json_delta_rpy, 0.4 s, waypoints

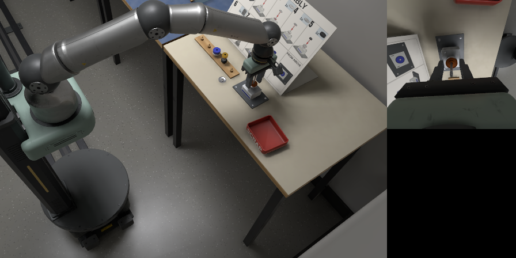R 672 -260 68, 0 0 -100, -100 -1 0, 38. Base. Camera 6 -800 1030, 33 43 -84, 84 -54 5

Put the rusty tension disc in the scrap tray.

{"arm": {"position": {"x": 0.0, "y": 0.0, "z": 1.0}, "grip": 0.00}}
